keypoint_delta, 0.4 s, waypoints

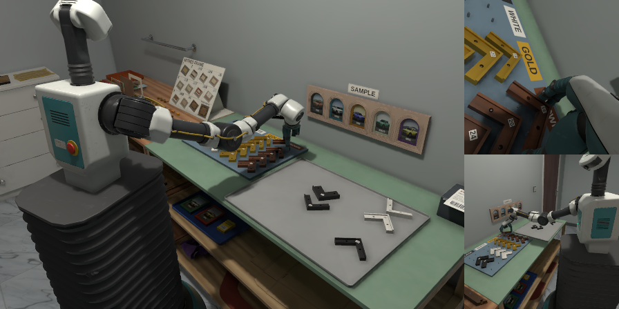R 198 704 1378, 0 100 3, 10 -3 99, 69, tips 15 5 125, 24 89 126, 6 89 125, -10 42 56, -22 42 51. Base. Camera 754, -3 47 88, 100 6 0

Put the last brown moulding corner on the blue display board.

R501514498502499513499501484t502537494i499482499m499481497r500500500l500500500 B500500500
